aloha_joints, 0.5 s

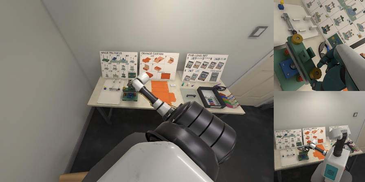R joints 5 29 100 17 -69 19, 469 -404 131, -1 -1 -100, 97 -23 -1, 18, tips 14 23 124, 16 69 125, 7 43 69, -10 40 61, -22 39 55. Torso joints 454. Base. Head -41 51. Camera 47 -56 763, 47 -41 -78, -66 -75 0
[0.081, 0.499, 1.746, 0.297, -1.204, 0.329, 0.18, 0.014, 0.023, 0.124, 0.016, 0.069, 0.125, 0.007, 0.043, 0.069, -0.010, 0.040, 0.061, -0.022, 0.039, 0.055, 0.454, 0.000, 0.000, 0.000, -0.723, 0.888]

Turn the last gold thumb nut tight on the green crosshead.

[0.103, 0.416, 1.735, 0.096, -1.268, 0.540, 0.15, 0.015, 0.027, 0.124, 0.015, 0.068, 0.126, 0.007, 0.043, 0.074, -0.010, 0.040, 0.066, -0.021, 0.039, 0.060, 0.454, 0.000, 0.000, 0.000, -0.722, 0.888]
